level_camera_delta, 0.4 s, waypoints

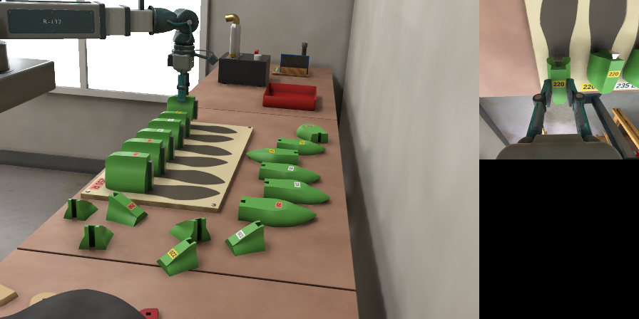R -154 384 1642, 0 100 0, -14 0 -99, 25. Camera 493, 2 33 94, 100 -5 0

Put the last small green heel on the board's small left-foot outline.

R501521500500499500475
